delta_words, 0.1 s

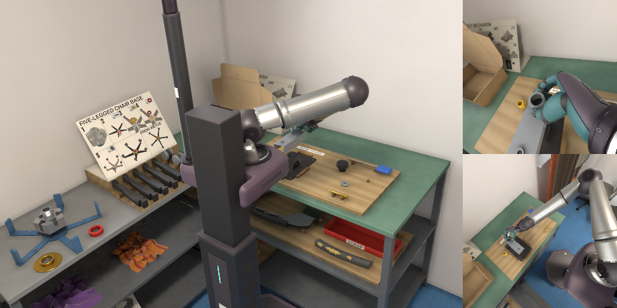R 214 882 1740, -59 72 38, 62 10 78, 32, tips 14 22 124, 23 68 125, 6 70 125, -10 43 56, -20 38 54. Base. Camera 1853, -5 49 87, 100 9 0

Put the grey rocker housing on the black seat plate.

R down 18 near 1 tipaway 0 close 15t507531490i499485496m500486495r500500500l501500500 B500500500
